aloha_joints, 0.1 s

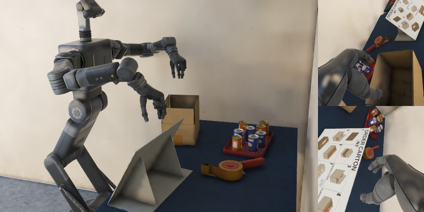R joints 86 61 -73 68 103 -73 -69, 558 -437 1109, 24 -23 -94, 39 91 -12, 64, tips 15 7 125, 24 86 126, 6 86 125, -10 40 66, -22 39 60. L joints 53 74 -42 121 90 -58 -4, 419 246 1113, 13 -12 -98, -69 70 -17, 75, tips 15 -2 124, 24 -92 125, 6 -91 125, -10 -40 66, -21 -39 59. Torso joints 378. Base. Camera 1112 -1718 1592, -36 88 -30, 93 37 -4
[0.922, 1.292, -0.728, 2.105, 1.575, -1.016, -0.064, 0.78, 0.015, -0.002, 0.124, 0.024, -0.092, 0.125, 0.006, -0.091, 0.125, -0.010, -0.040, 0.066, -0.021, -0.039, 0.059, 1.496, 1.069, -1.267, 1.183, 1.789, -1.281, -1.206, 0.67, 0.015, 0.007, 0.125, 0.024, 0.086, 0.126, 0.006, 0.086, 0.125, -0.010, 0.040, 0.066, -0.022, 0.039, 0.060, 0.378, 0.000, 0.000, 0.000]

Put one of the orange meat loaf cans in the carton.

[0.923, 1.290, -0.728, 2.104, 1.574, -1.018, -0.062, 0.78, 0.015, -0.002, 0.124, 0.023, -0.092, 0.125, 0.006, -0.091, 0.125, -0.010, -0.040, 0.067, -0.021, -0.039, 0.059, 1.496, 1.067, -1.268, 1.181, 1.789, -1.282, -1.206, 0.67, 0.015, 0.007, 0.125, 0.024, 0.086, 0.126, 0.007, 0.086, 0.125, -0.010, 0.040, 0.066, -0.021, 0.039, 0.059, 0.378, 0.001, -0.001, 0.006]
